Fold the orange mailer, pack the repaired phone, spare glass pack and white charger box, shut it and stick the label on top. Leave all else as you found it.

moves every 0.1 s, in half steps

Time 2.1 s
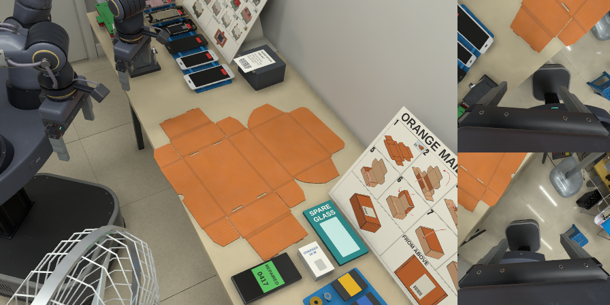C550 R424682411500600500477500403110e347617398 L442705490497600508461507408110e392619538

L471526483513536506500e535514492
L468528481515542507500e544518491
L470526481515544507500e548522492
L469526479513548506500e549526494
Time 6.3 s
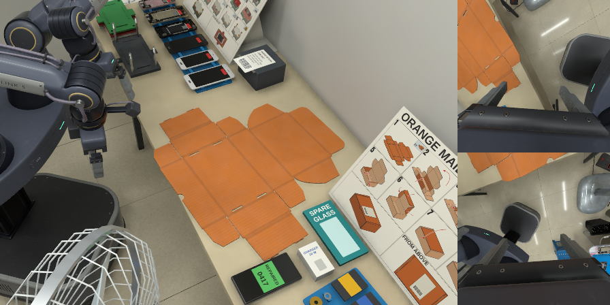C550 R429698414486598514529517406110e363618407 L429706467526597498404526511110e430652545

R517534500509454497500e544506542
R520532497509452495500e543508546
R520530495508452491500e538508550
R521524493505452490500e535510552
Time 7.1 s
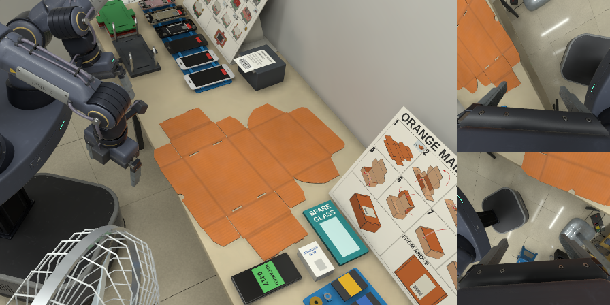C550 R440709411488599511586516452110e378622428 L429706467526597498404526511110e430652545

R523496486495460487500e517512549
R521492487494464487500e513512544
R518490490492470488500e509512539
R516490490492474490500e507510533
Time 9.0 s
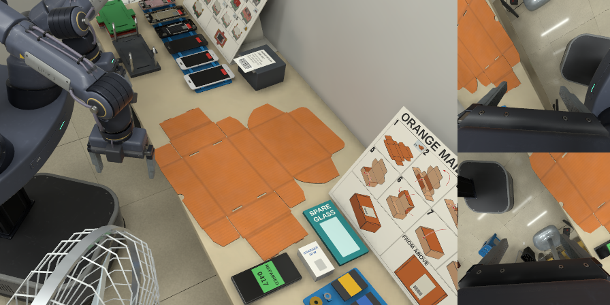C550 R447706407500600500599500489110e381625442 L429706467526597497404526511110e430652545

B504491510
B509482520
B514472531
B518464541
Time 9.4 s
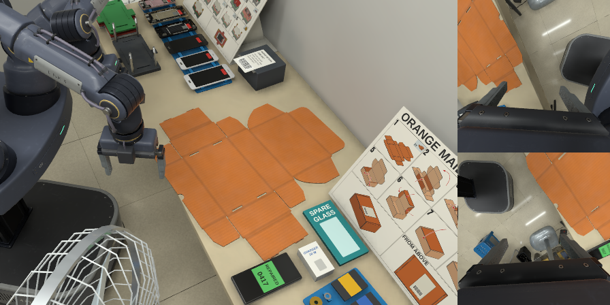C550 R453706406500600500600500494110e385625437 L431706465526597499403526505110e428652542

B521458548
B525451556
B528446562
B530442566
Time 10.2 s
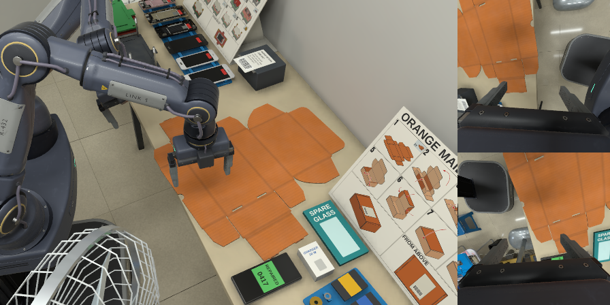C550 R493706405500600500594501533110e415625409 L450706451524597509409526467110e418652523

B530444564
B526449558
B524453554
B520461545
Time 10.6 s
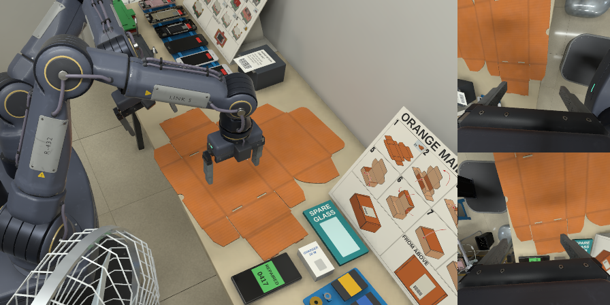C550 R509706409500600500587501549110e433625400 L459706448522597513416526453110e415652513

B516468536
B511476527
B507485517
hold
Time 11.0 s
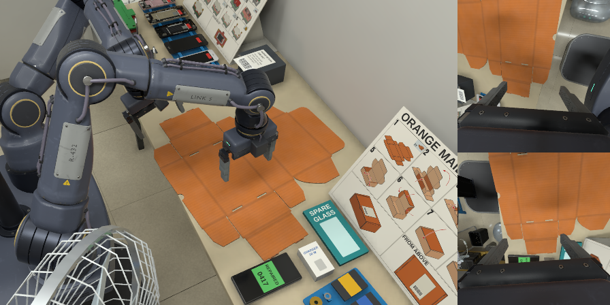C550 R516706412499600500584501554110e442625397 L463706447521597514419526447110e415652508

hold
hold
hold
hold
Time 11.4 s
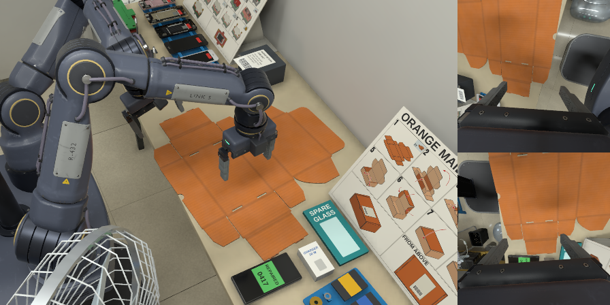C550 R516706413500600500584500555110e442625397 L463706447521597514419526447110e415652508

R488532527500500500460 L498540482506500492460
R475564555500500500460 L496580463511500483460e546510474
R470580567500500500460 L495598455512500481460e565518461
R474578566 L496594457512500479460e572522452
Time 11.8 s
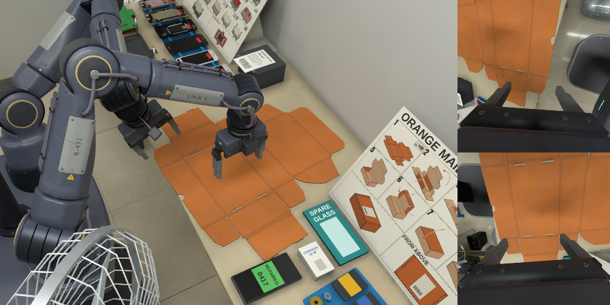C550 R512717422499600499584501555109e442629404 L463720441530593521422537449093e424654503

R473578564 L496594457512500479464e578528439
R470580567502498499471 L495590460511500482500e580534432
R472576565 L495552474507500489500
R474572560
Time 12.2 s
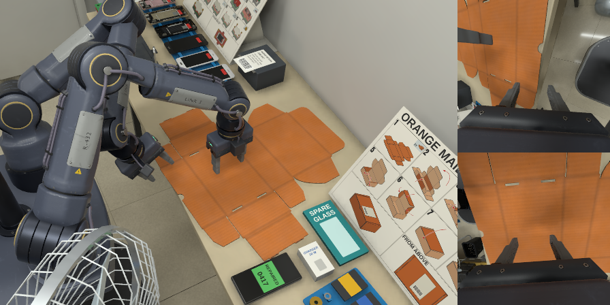C550 R505737438500600500583500555066e442637414 L462738433542586528428550452057e439659490

R481556538e501536534 L497500499
R494534513
R498524501 L499498498
R499522498
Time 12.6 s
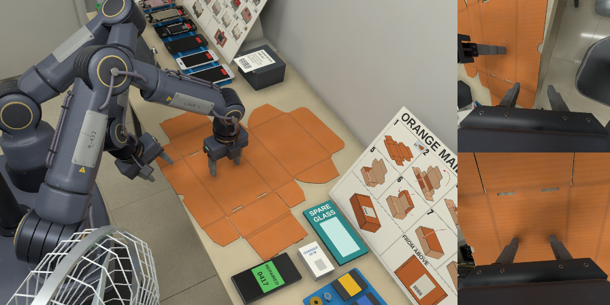C550 R504745442500600500583500555066e443643419 L462738434542587528428550452057e439659490

R499514498
hold
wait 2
R489506493
R480506486
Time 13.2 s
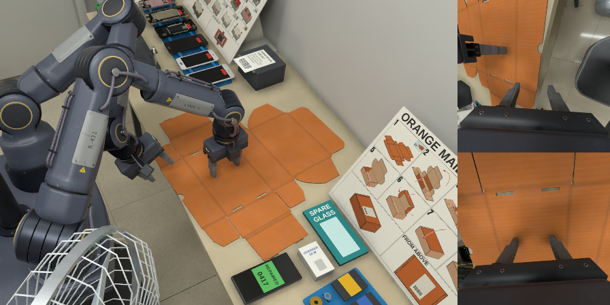C550 R504745442500600500583500555065e443643419 L462738434542587528428550452057e439660490

R473506482
R473506482
R483508487
R491512492
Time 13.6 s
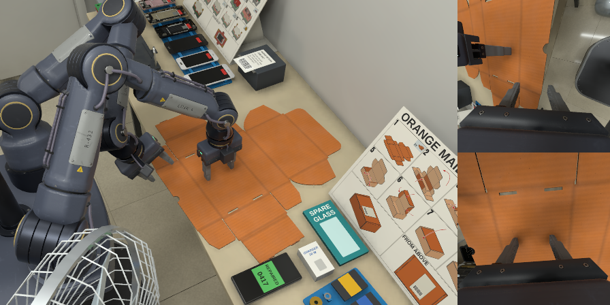C550 R500746439500600500583500555065e441640418 L462738434542587528428550452057e439659490

hold
hold
L505514502
L510530505
L513536508
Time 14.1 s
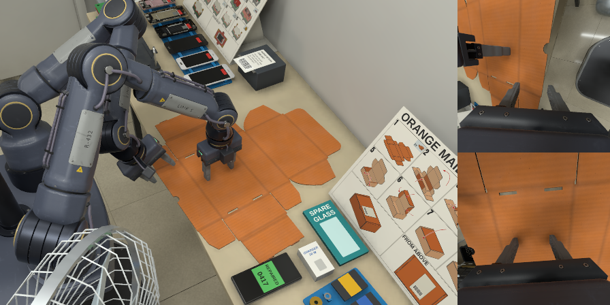C550 R500746439500600500583500555065e441640418 L463741434541587528428550452057e440661490

L514534510
L514534510
L516528509e505526509
L515506507
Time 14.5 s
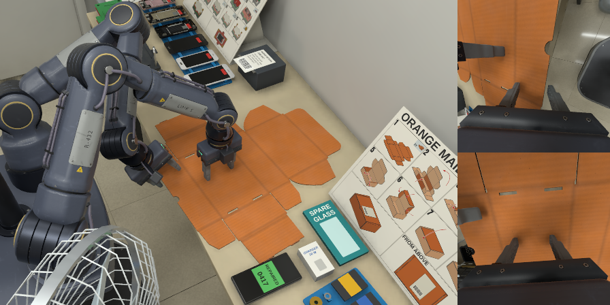C550 R500746439500600500583500555065e441640418 L466747436541587528428550452057e441666492

L513482508
L511468507
L508464506
L513462508
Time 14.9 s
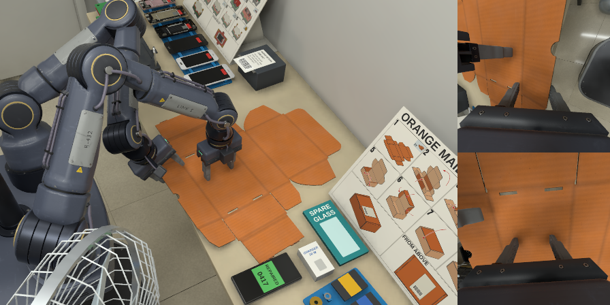C550 R500746439500600500583500555065e441640418 L469743438541587527427549452059e438663494

L516462509501500497463
L516466509e484486510
L513472506e489492510
L513476506
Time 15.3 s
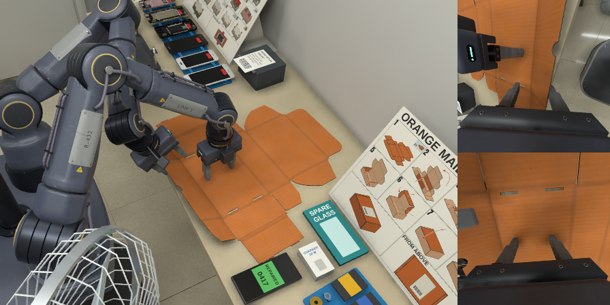C550 R500746439500600500583500555065e441640418 L471737439541587527427549452051e435660496

L516482509
L516498509
L511512507
L508520504
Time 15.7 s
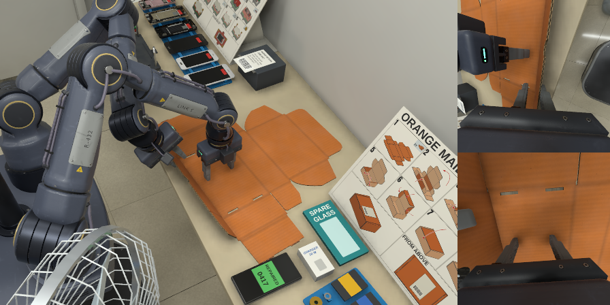C550 R500746439500600500583500555065e441640418 L474736441542587527428550452023e434659497

L503520503
L497516499503500497500
L492512494504500494500
L494506494502500495500
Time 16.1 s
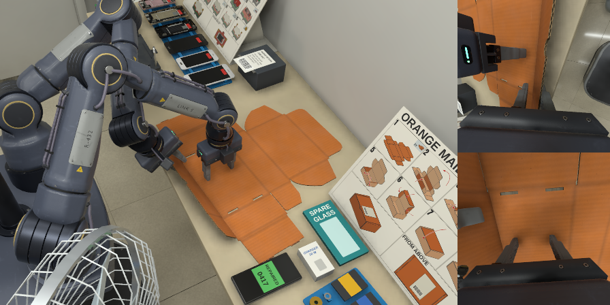C550 R500746439500600500583500555065e441640418 L473740441544585529429552453022e436661495

L497500497
hold
L499498498500500500477
hold
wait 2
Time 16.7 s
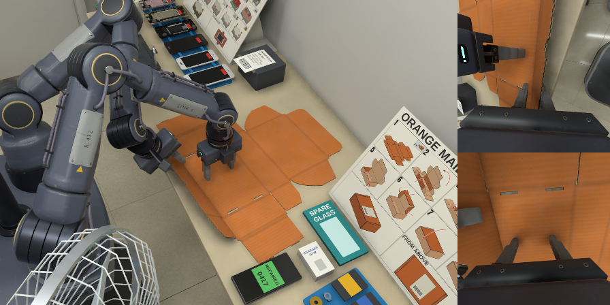C550 R500746439500600500583500555065e441640418 L473740441544585529429553453016e436661495

hold
hold
hold
hold
R504488492e498500501
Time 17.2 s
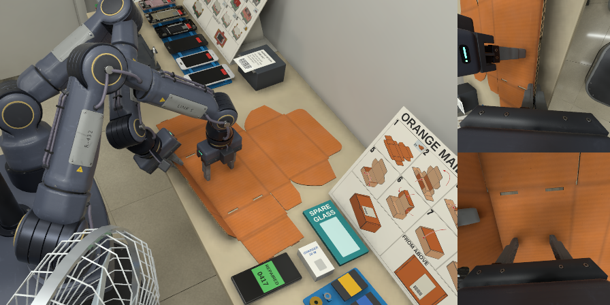C550 R500746439500600500583500555065e441640418 L473740441545584529429554454003e436661495

R516464490
R531454491506500500500
R540460488513500502460 L493500498499500503500
R553474488523498505460 L475500494493502511500
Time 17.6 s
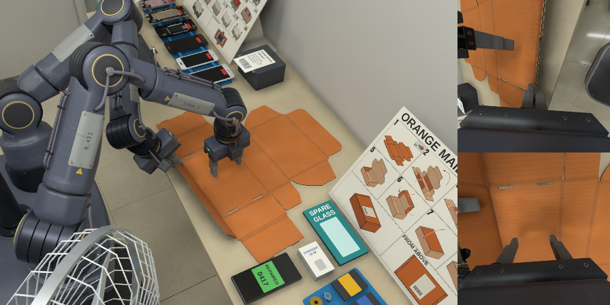C550 R505739438499600503583499555066e444637413 L473740441545584529429554454003e436661495

R559486488530498507460 L456500490488506519500e479504526
R567492485534498507500 L445498489487508524500e477506531
R567492485536498507460 L443498488486508526500e477508531
R567492485536498507460 L443498488486508526500
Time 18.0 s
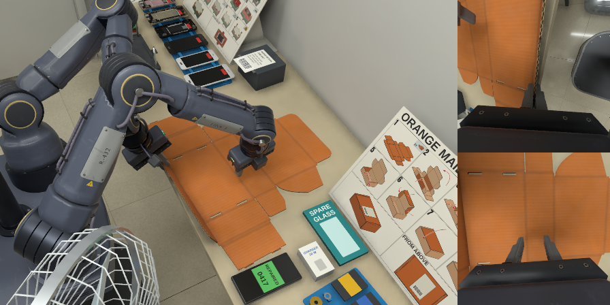C550 R520736435493596528583490555033e461636401 L463739439533592520420539454003e432661500

R565492486536498507466e577522446 L443498488486508526500
R565492486536498507500e573530449 L443498488487508524500
R566492484534498507500e573540447 L448498490487508524500
R566492484534498507500e571548448 L468500492
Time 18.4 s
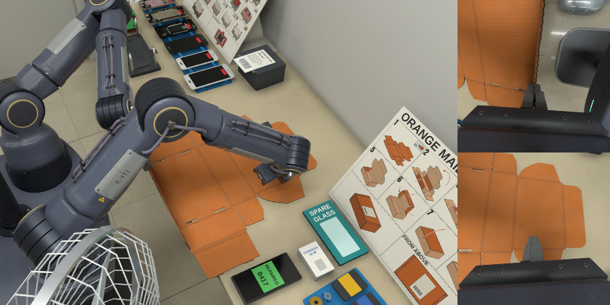C550 R534735432488585551583480553000e476642390 L451739437518598510413521456003e427662505

R567494485534498507500e570556451 L486500496
R555506487530500507500e560558460
R538522489522500503500
R518536496513500502500 L497500499499500503500
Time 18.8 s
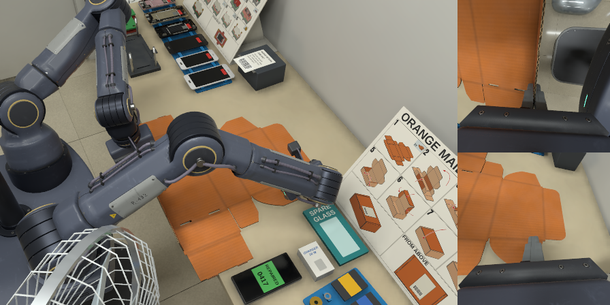C550 R546736429483572568583473549000e489654381 L450739436517598509412519457003e427662506

R504540499
R498536501
R498526501 L498500501498500501500
R498514501
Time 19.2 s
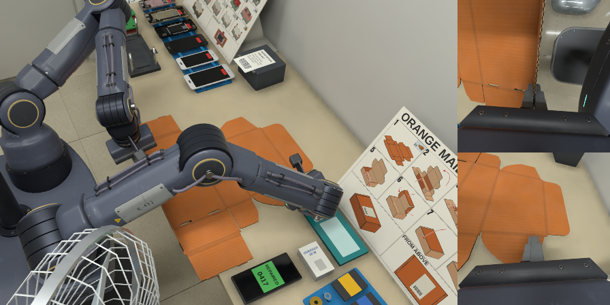C550 R547744429483570569583473548000e492659380 L450738436516598508412518457003e427662506

R497506499
hold
hold
L504464501498500505500
L510428505494500508500e469478513
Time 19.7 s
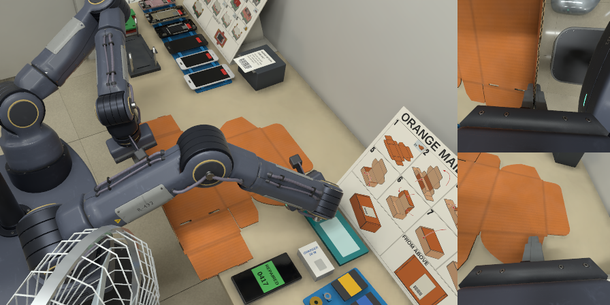C550 R547744429483570570583472548000e492659380 L450736436514599508411516457003e426661506

L520412510495500510500e469480513
L532416514495500510500e476486510
L543424519493498511500e486492507
L553426524491498511500e495498504
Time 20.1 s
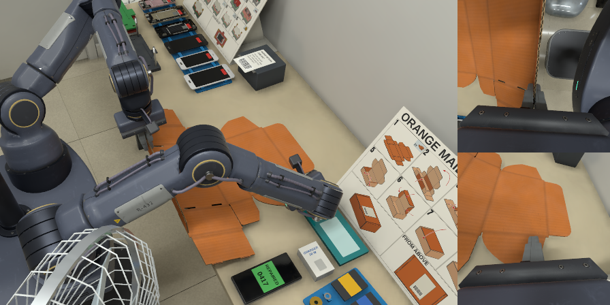C550 R547744429483570570583472548000e492659380 L455718439505600503410505457003e420658508

L562436527492498513500e506504498
L570446531493498511500e516506490
L575458533495498510500e518494483
L576466535495496510500e517482475
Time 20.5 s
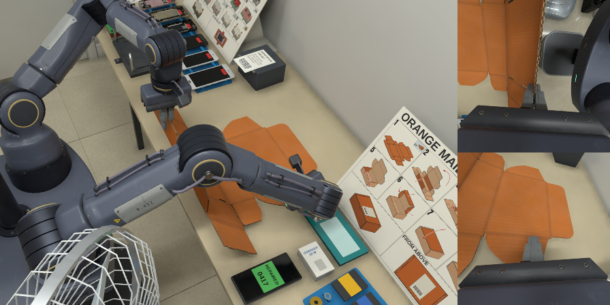C550 R547744429483570570583472548000e492659380 L469706446492600497410492457003e423658507

L578474537495496510500e519478468
L581482538496496508500e523480462
L584492541498496505500e531488460
L582504542497496503500e534494459
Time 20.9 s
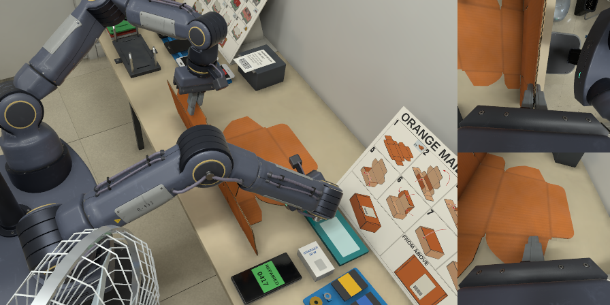C550 R547744429483570570583472548000e492659380 L485702453483598492411482458003e429655499

L582520542499496503500
L580534542499496503500
L575550540499496503500
L560556534499496504500
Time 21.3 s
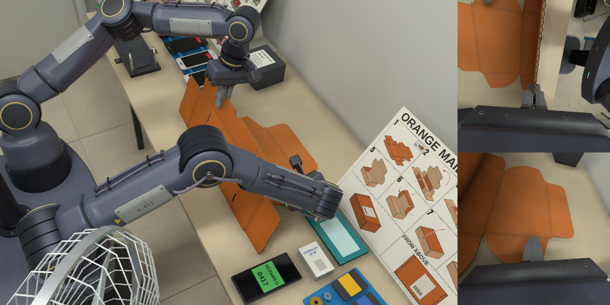C550 R547744429483570570583472548000e492659380 L502704461480597490412477458003e440660489

L510530511e511512490
L456492483e470468519
L426474468e452454533
L421478466e452462533
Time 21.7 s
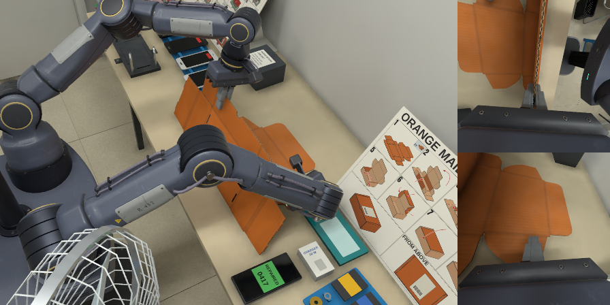C550 R547744429483570570583472548000e492659380 L498704460480597489413477456003e436656490

L421488466499502504500e457470530
L418496465e459476527
L418506465498502507500e462480524
L421512468498502507500e467484520
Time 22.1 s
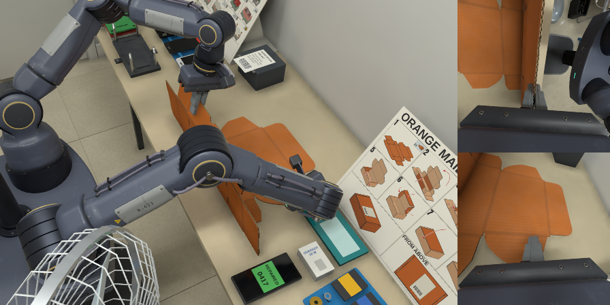C550 R547744429483570570583472548000e492659380 L484702453478597488413476457003e427650496

L441514476498500507500
R499500496 L463510485
R507478477 L473508490500500506500
R519454456 L475508489
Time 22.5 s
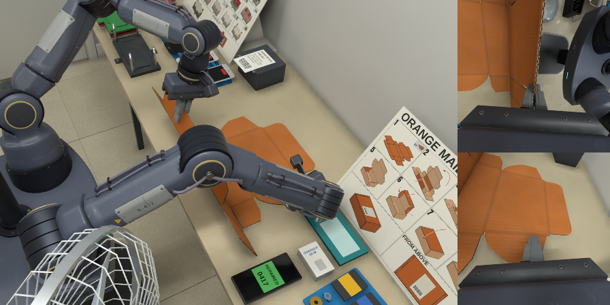C550 R548742427483570569583473548000e492658379 L474705448475596487414472457003e423648498

R529444437e504492473 L475510489499500504500
R531450430e509502471 L473514488498502507500
R534456427 L464528483496502512500
R532460432 L454540478493500517500
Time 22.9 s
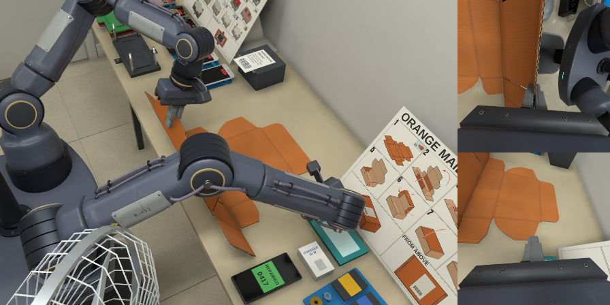C550 R554733415483570569583473548000e494657372 L469707445472595486415469458003e422649500

R517474458 L455550480492500520500
R506490485 L461556484491500522500
L485562499491500522500e534556514
R494500500499502503500 L510562516491500522500
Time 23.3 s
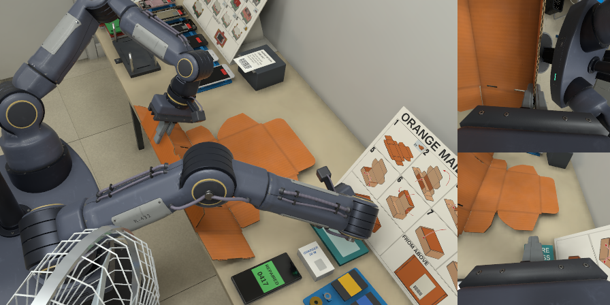C550 R558728407483570569583473548000e495658369 L461720442457588479421452461003e426656503

R473496490493514517500 L531556528492500520500
R450492483486528534500 L541550532493500517500
R438490481483534544500 L543544534494500515500
R434492480484536546500e475466513 L543546534494500515500
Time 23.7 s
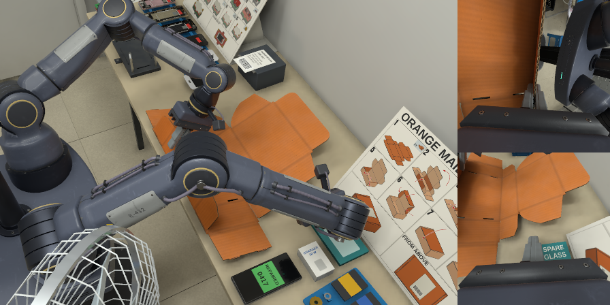C550 R549727405480572566594495534000e491651370 L469731448446580474428440465003e434669502

R435492478484534546500e477472514 L538550529493498515500
R435490478482534546500 L529552522495498510500
R433492479484534546500 L511530509508500487500
R428494476484536546500 L496506499520500461500e465454522
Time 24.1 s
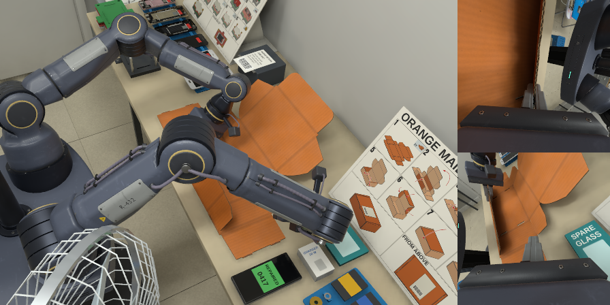C550 R538726400473572564596526510000e485644372 L476740453441575471432434466003e439677500

R427496472483536544500 L486492496527500449500
R429502472482538540500 L485494494527500449500
R426508470481540538500e473474507 L485496494525500449500
R421510466481542538500e471474508 L485496494527500449500
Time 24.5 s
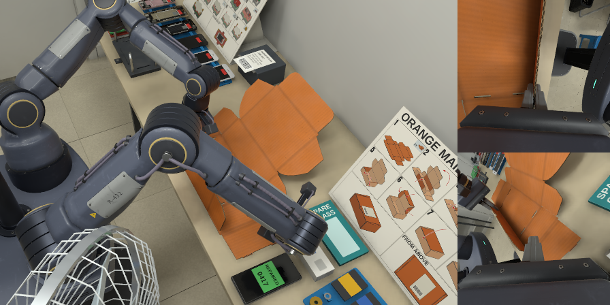C550 R522726395469571564581554479000e479637372 L474739452474596487414471457003e426660505

R419512467481540538500 L485498494525500451500
R418512465481540538500 L485500494525500451500e464440483
R416516464480542539500 L485502494527500449500e474442473
R416524465481540536500 L484504495527502450500e487450462
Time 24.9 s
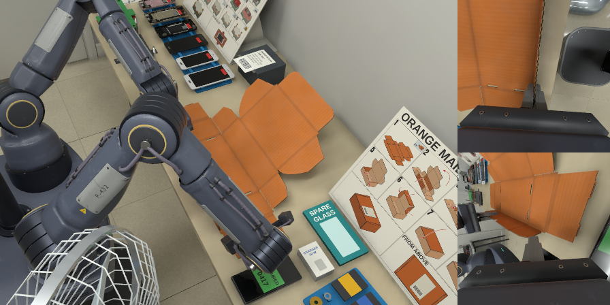C550 R505729387469571564552569449000e472631372 L471739451513599506412514455003e418646501

R428540476488526525500 L484508495527502450500e506464456
R446552485496512512500 L485508494524500454500e526484457
R470536493 L492506494514500472500
R489512498498500501500
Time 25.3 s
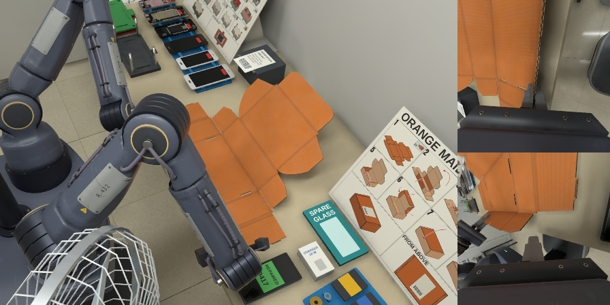C550 R491739382469570564531571437000e474633372 L468740449548585523424553462003e421641493

hold
hold
hold
hold
R499498503
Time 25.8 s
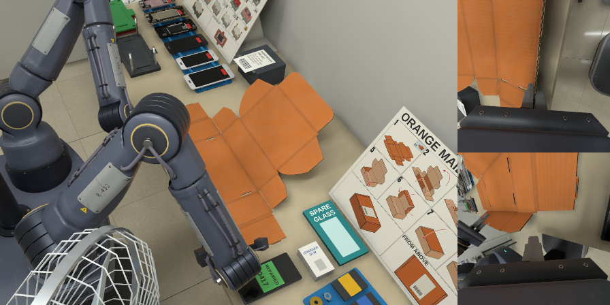C550 R491739382469571563531570436000e474633373 L468740449548584524424554462003e421641493

hold
hold
hold
R494504525
R491508548
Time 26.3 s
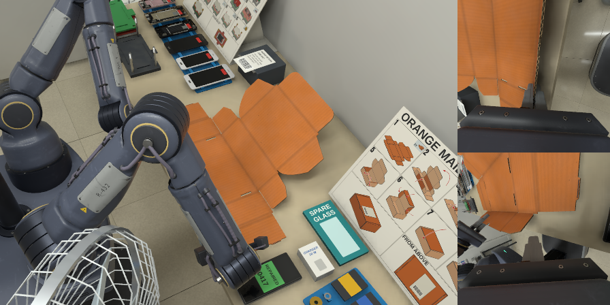C550 R491739384469571563531571436000e474633374 L468740449548584524424554462003e421641493

R501500552500498500500
R516486545e491500524
R527476541e488498521
R530472543e487496517
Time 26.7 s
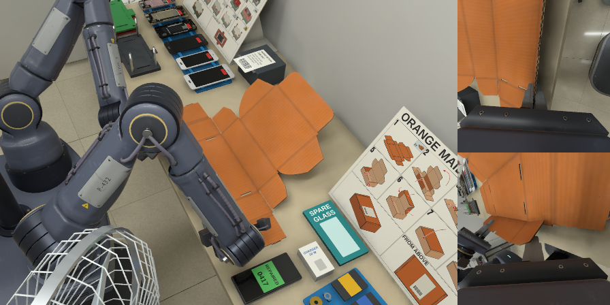C550 R494737395468571563532570437000e471632378 L468740449548584524424554462003e421641493

R521474550e485494518
R511480557e484494520
R504488562e485498524
R501496559e488502525
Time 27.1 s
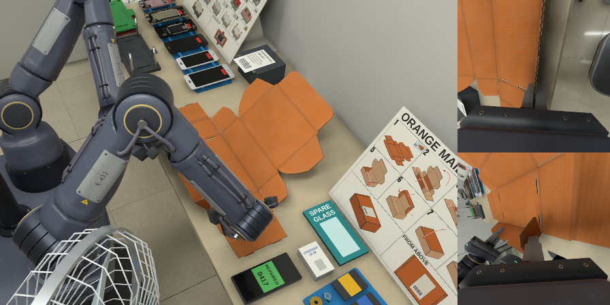C550 R497733406468571563532570437000e468631383 L468740449548584524425553462003e421641493

R487500555e485500524
R468504549e481494519
R452504540e477488512
R453502524e479488505
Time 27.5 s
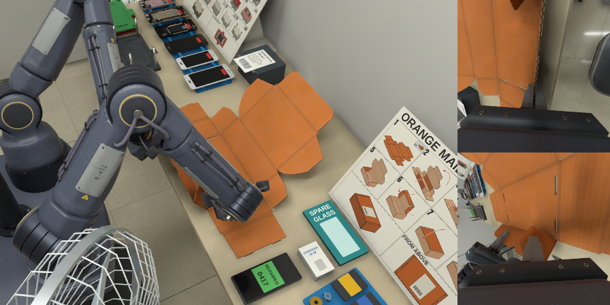C550 R492734417468571563532570437000e464630387 L468740449548584524424554462003e421641493

R498498494e502502499
R545496465e529516492
R552496436e537516479
R535494422e529510469
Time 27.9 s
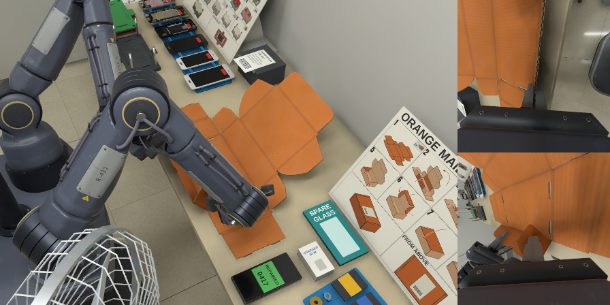C550 R497734411468571563532571437000e467631385 L468740449548585523424553463003e421641493

R551488434e534518476
R579486458e542530488 L500502500
R595492482500500500500e552542497
R599498498e553552501
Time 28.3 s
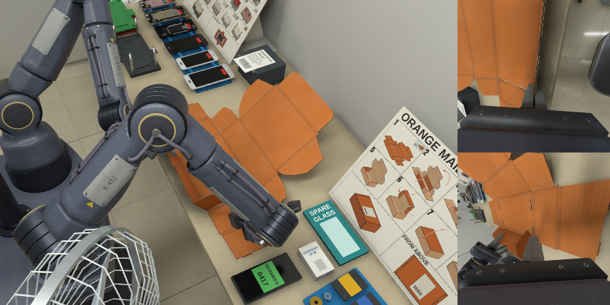C550 R512731401468571563532571437000e475637381 L468740449548585523424553463003e421641493

R601500505e555558500
R601504510e554564498
R597512517e554572498
R593524525e554582496
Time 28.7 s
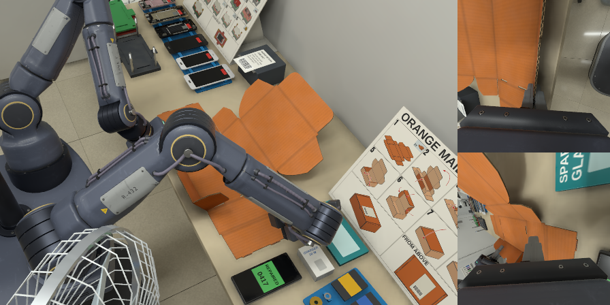C550 R534733403468571563532571437000e487651381 L468740449548585523424553463003e421641493

R583536533e550586498
R567544542
R530538562
R487522572
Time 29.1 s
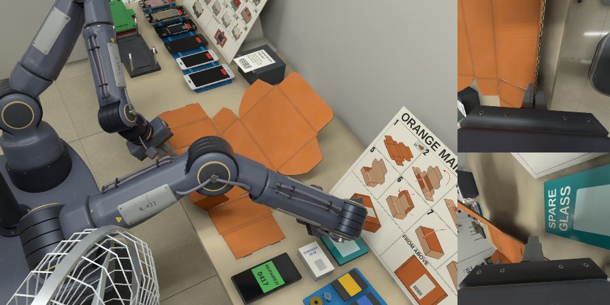C550 R548740410467571563532571437000e495666381 L468740449548585523424553462003e421641493

R464492550
R458464512
R451456500e463442515
R443464507
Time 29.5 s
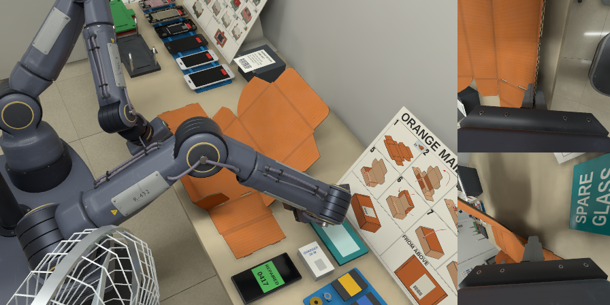C550 R541738418468571563532571437000e489657386 L468740449548585523424553462003e421641493

R441476518
R441486525
R441498531
R445504536
